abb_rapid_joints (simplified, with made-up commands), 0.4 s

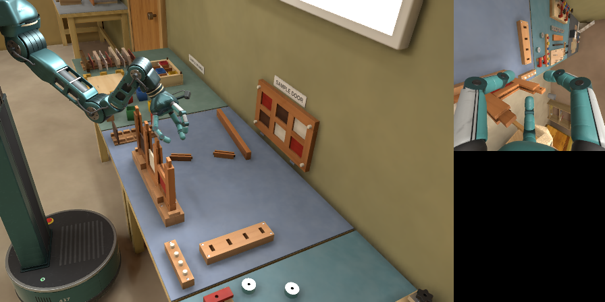R joints 39 51 92 12 -112 69, 538 -427 279, 25 -75 -62, -48 -65 59, 58, tips 0 -38 152, 32 18 152, -32 19 152. Torso joints 652. Base. Camera 356 -1456 939, 27 78 -57, 95 -30 4
MoveAbsJ [39.5,50.6,91.8,12.5,-112.2,69.2], v10, fine, tool0;
g_MoveTo 57.6;
Set_thumb [0.0,-37.5,152.2];
Set_index [31.7,18.3,151.9];
Set_middle [-32.2,18.6,152.4];
Set_torso [651.8];
Set_base [0.0,0.0,0.0];

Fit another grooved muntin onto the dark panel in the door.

MoveAbsJ [33.8,41.7,100.3,3.4,-112.0,36.4], v150, fine, tool0;
g_MoveTo 57.8;
Set_thumb [0.0,-37.4,152.2];
Set_index [32.0,18.3,152.0];
Set_middle [-31.8,18.1,152.5];
Set_base [-0.1,0.0,0.0];
